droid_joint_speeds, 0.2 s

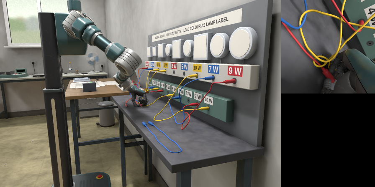R joints 51 33 -104 114 5 -91 84, 401 -71 777, 4 -33 -94, 99 10 0, 3, tips 17 35 105, 18 63 106, 6 43 74, -10 40 66, -21 39 60. Torso joints 753. Base. Camera 124 -1269 1085, 22 96 -18, 97 -23 -3

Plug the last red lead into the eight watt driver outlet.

[0.00, 0.00, 0.00, 0.00, 0.00, 0.00, 0.00, 0.97, -0.004, 0.006, 0.004, 0.000, 0.000, 0.000, 0.000, 0.000, 0.000, 0.000, 0.000, 0.000, 0.000, 0.000, 0.000, 0.000, 0.000, 0.000, 0.00]
